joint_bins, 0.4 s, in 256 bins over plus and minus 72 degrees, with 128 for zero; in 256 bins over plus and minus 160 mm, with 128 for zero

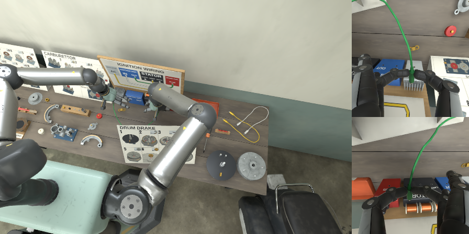R joints 102 31 -123 99 -55 0 62, 568 -165 152, 14 7 -99, -8 100 6, 6, tips 0 -14 128, 23 82 143, 0 9 130, -23 80 144. L joints 100 24 -118 96 -59 0 68, 569 106 163, 13 -6 -99, 6 100 -5, 6, tips 0 15 128, 23 -89 140, 0 -9 130, -23 -77 145. Torso joints 847. Base. Camera 115 -355 1208, 37 7 -93, 19 -98 0

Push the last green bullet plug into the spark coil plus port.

113 143 127 118 137 122 105 0 128 128 128 128 127 129 128 128 128 128 127 128 115 108 128 108 133 125 129 0 128 130 129 128 128 128 128 126 130 128 128 128 131 128 128 128
